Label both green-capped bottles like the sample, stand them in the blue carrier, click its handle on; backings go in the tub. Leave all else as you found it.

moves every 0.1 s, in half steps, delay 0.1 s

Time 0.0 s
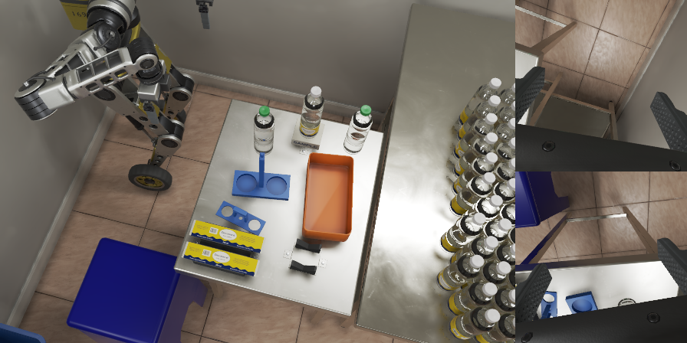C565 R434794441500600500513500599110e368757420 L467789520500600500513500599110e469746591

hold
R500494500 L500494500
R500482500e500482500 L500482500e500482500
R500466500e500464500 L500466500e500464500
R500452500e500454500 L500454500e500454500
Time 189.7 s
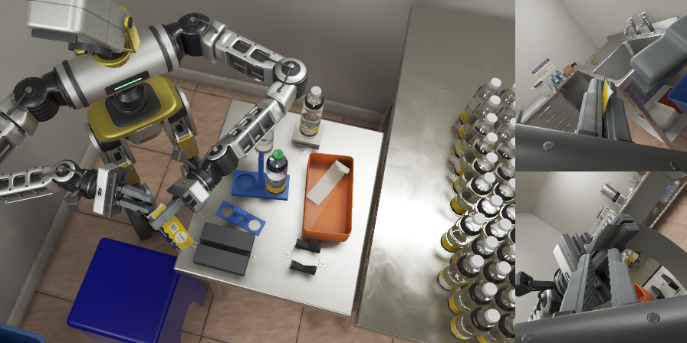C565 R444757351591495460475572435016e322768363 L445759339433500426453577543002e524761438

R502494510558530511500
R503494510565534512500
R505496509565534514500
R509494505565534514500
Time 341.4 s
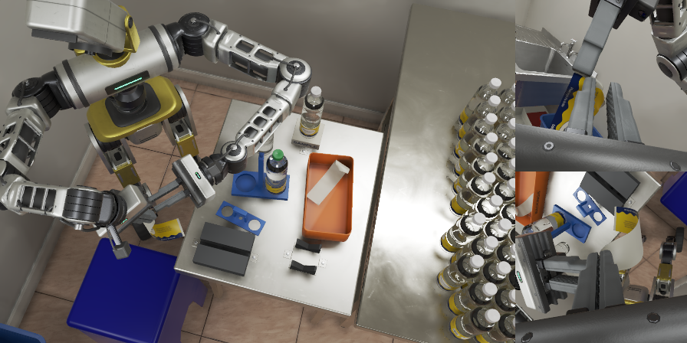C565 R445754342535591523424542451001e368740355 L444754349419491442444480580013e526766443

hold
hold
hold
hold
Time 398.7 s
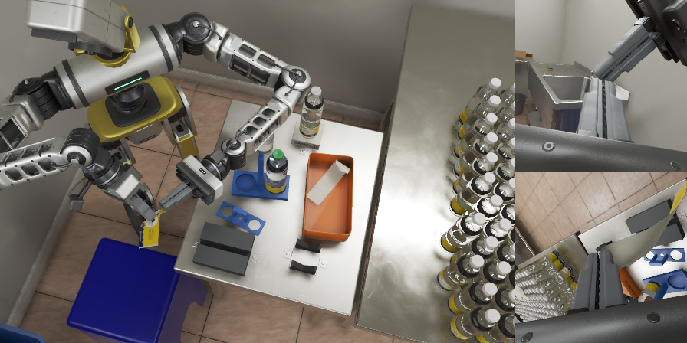C565 R445754342549580465435560546001e350735358 L450754348431481430428503570001e526779446

hold
hold
hold
hold
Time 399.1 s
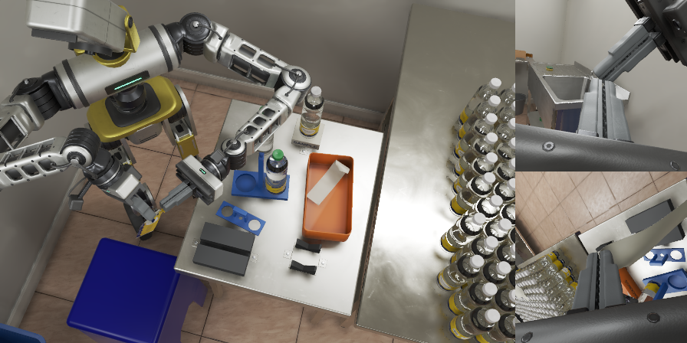C565 R445754342549580465435560546001e350735358 L450754348431481430428503570001e526779446

hold
hold
hold
hold
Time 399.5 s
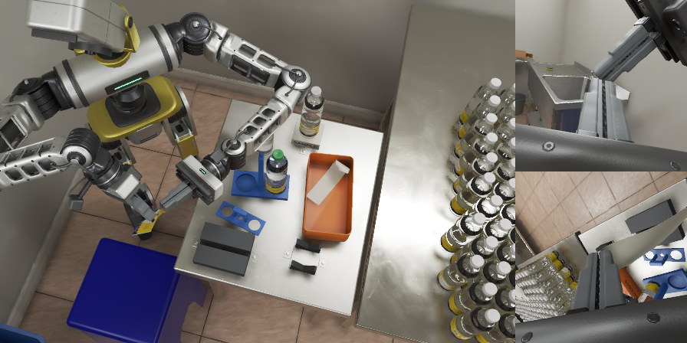C565 R445754342549580465435560546001e350735358 L450754348431481430428503570001e526779446

hold
hold
hold
hold
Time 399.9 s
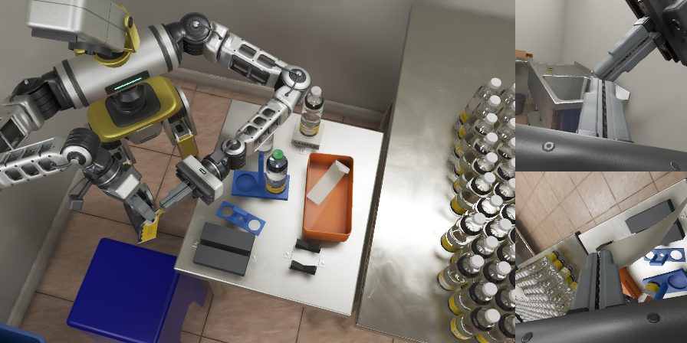C565 R445754342549580465435560546001e350735358 L450754348431481430428503570001e526779446

hold
hold
hold
hold
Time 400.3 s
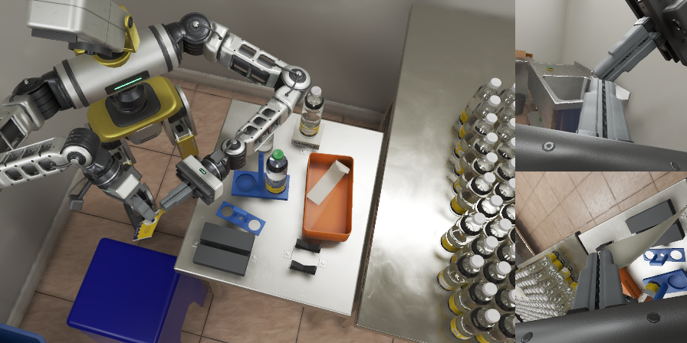C565 R445754342549580465435560546001e350735358 L450754348431481430428503570001e526779446

hold
hold
L500500498502500500500
L501500496504498497500
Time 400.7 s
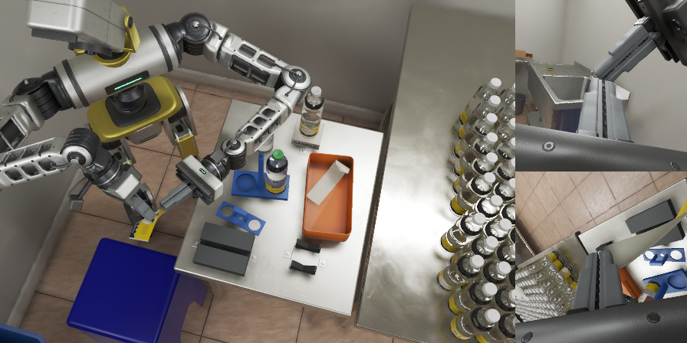C565 R445754342549580465435560546001e350735358 L450754348431481430428503570001e526779446

L503498493507498495500
L503498491509498495500
L504498489509498493500
L504498489509496493500
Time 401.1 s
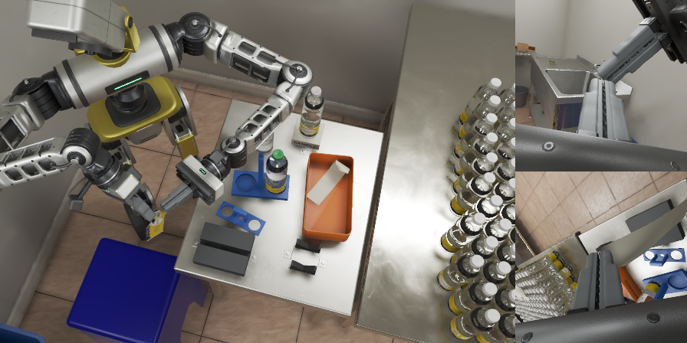C565 R445754342549580465435560546001e350735358 L451754347432487428428501569001e528771446

L502498490509496493500
L502498490509496495500
L502498488507498495500
L500500488507498495500
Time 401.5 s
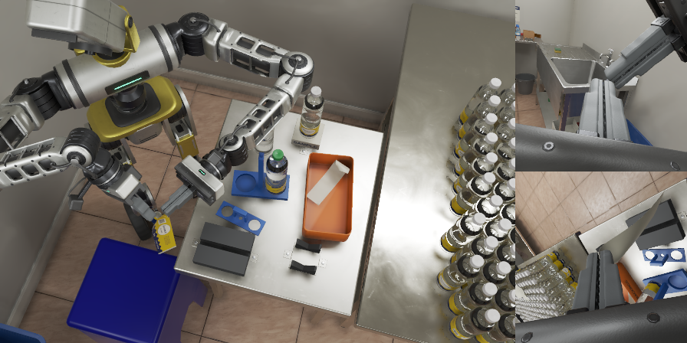C565 R445754342549580465435560546001e350735358 L452754345433495426426500567000e528761445

L500500490505498495500
L504500489504498497500
L508500489502498498500
L510500488
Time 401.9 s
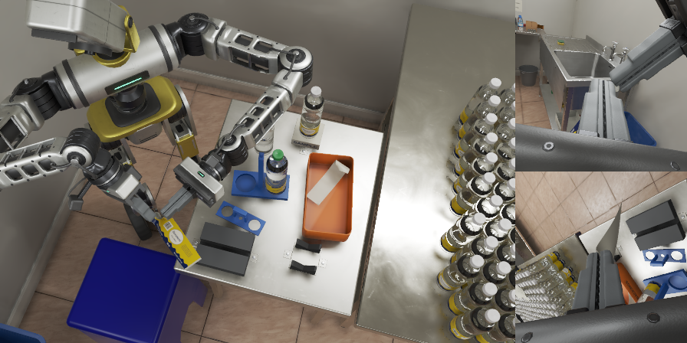C565 R445754342549580464435560546001e350735358 L452754343433500426426500567000e527757444

L510500488
L512500488
L514500486
L510500488
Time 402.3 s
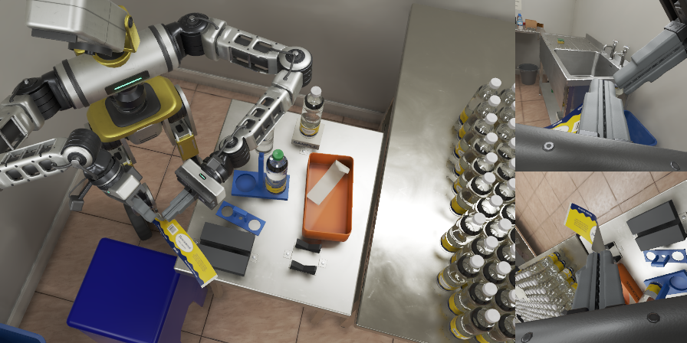C565 R445754342549580465435560546001e350735358 L453753341433500426426501567000e526757444

L507498491500498500500
L505500495
L504500497
hold
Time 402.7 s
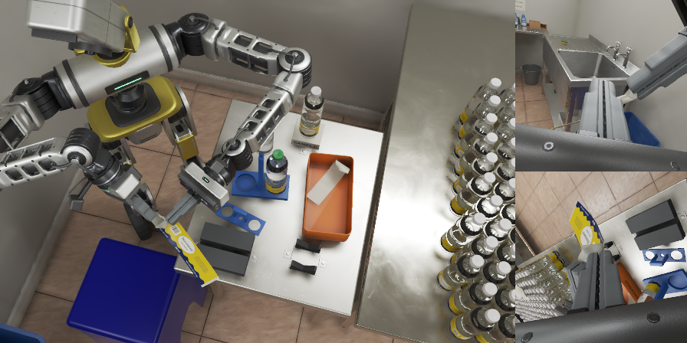C565 R445754342549580465435560546001e350735358 L455753339434500425425500566000e526757443

hold
hold
hold
hold
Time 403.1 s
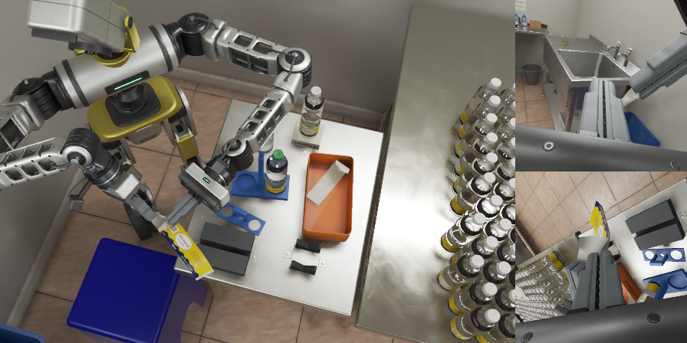C565 R445754342549580465435560546001e350735358 L455753339434500425425500566000e526757443

hold
R498502500498502498500 L500496502
R496504503495504495500 L503490504
R494506503493506491500 L505482503
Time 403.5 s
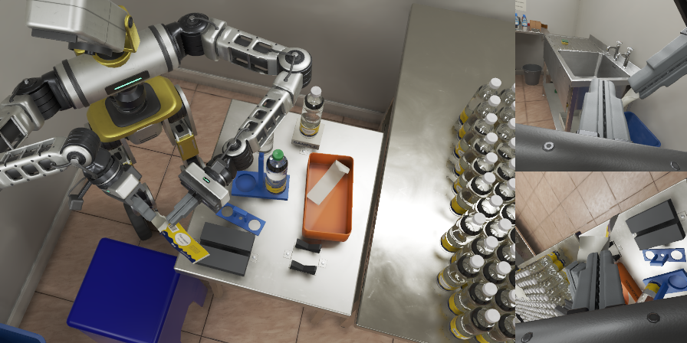C565 R445754342549579464436561546001e349735358 L455753339434500425425501566000e526756444

R495510505492506489500 L505478505
R493510505492506489500 L507478505
R493508505492508489500 L507478505
R493508505490508487500 L509476505
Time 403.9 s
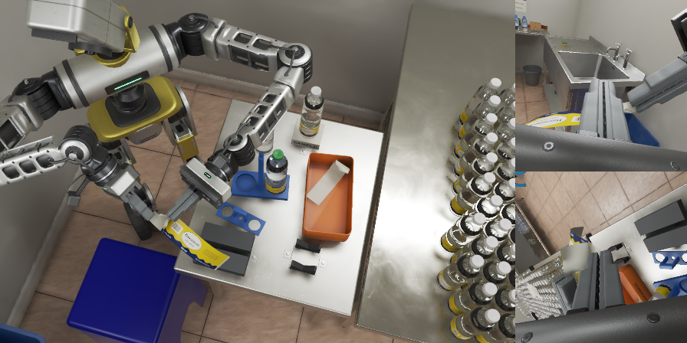C565 R443756343553573457443569545001e345737358 L456748340434500425425501566000e527753445

R495510505490506487500 L509476505
R494514503492506489500e480506503 L507474503
R494518503493504491500 L503472504
R497524505493502491500 L501468504
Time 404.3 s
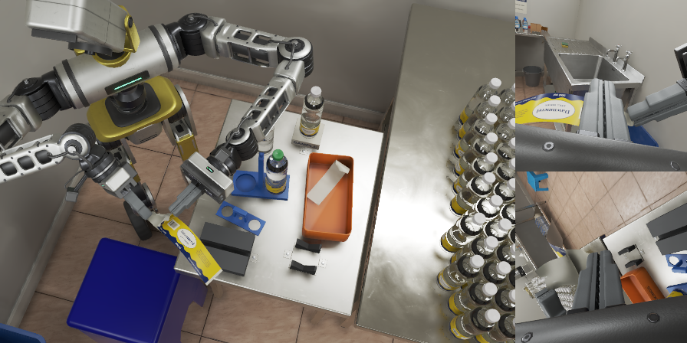C565 R442759344557565449452576543001e341739359 L458743341434500425425500566000e526749447

R497530505495500493500 L498466502
R496530503495500493500 L496464503
R498530500493500493500 L496464503
R498530502493500493500 L498464502
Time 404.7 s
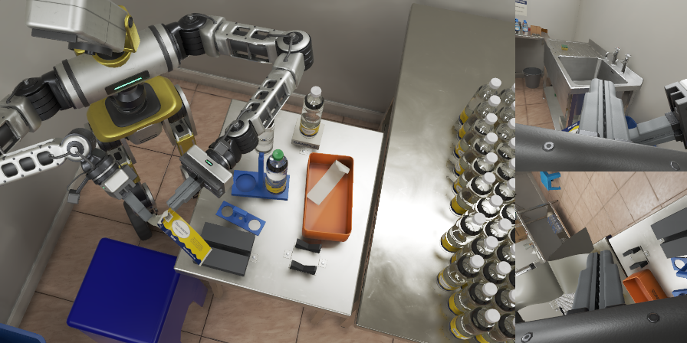C565 R441765345561559446457581539001e338744358 L457735342434500425425501566000e525743448

R498530502493500493500 L498466502
R498530502493500493500 L498466502
R496530503493500493500 L498464502
R496530503493500493500 L498464502
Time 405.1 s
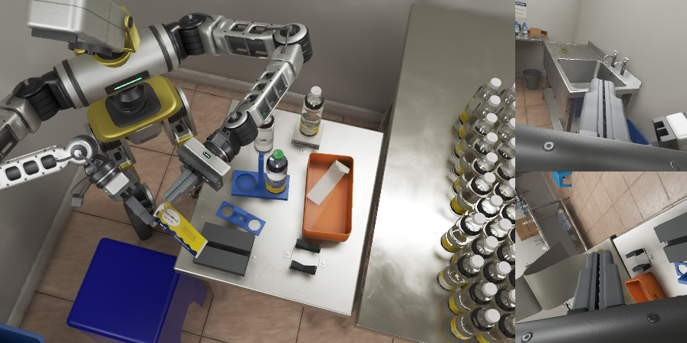C565 R441771345564552443461585535001e336748357 L457728342434500425425500566000e524738448

R498530502493500493500 L497464505
R498530502495500493500 L499464504
R496530503495500493500 L498464502e489472506
R496530503493500493500 L498466502e487472506
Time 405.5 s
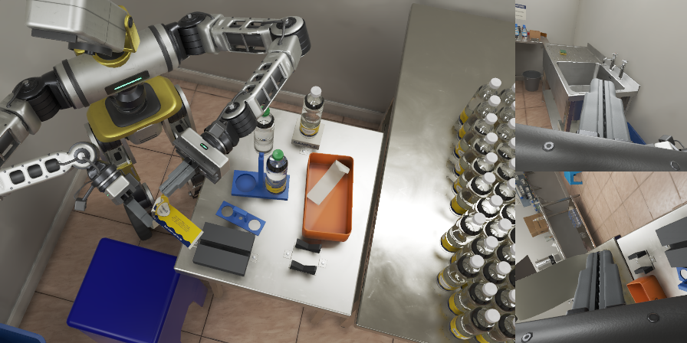C565 R440777346566547441465588531001e335752357 L457721343434500425425500566000e522734449

R496530503493500491500 L496466503
R498530502493500493500e496522499 L498464502
R498528502493500493500e494520499 L498464502
R498530502493500493500 L499464504
